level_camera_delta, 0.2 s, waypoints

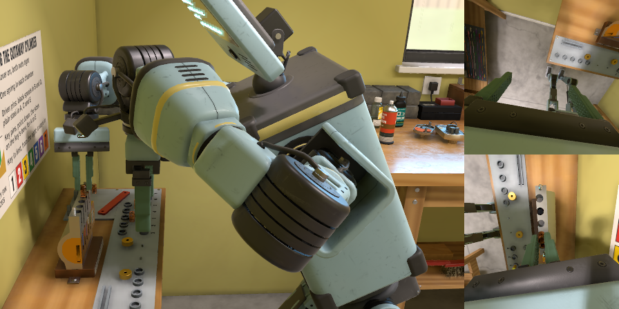R -301 442 1003, 3 98 -20, -96 -3 -26, 12. L -118 342 705, -1 100 0, -11 0 99, 110. Base. Camera 608, 2 34 94, 100 -4 0

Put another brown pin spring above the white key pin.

R501505497518499502488 L500500500501500499500 B500499500
